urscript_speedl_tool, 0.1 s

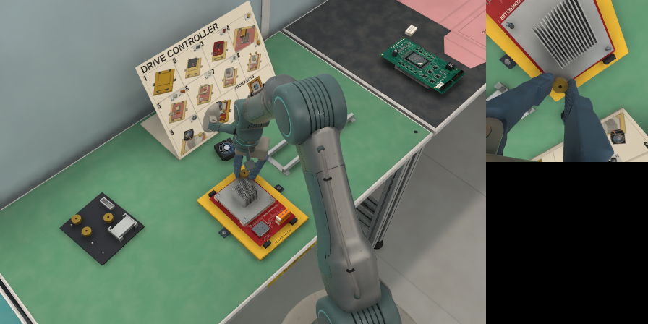R -1 1223 885, -11 99 2, -98 -11 16, 24. Base. Camera 1273, 0 80 60, 100 -1 0

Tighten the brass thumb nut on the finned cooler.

speedl(in_tool([-0.007, 0.002, -0.003, 0.00, -0.02, 0.38]), a=5)
rq_move(255)
set_base([0.000, 0.000, 0.00])
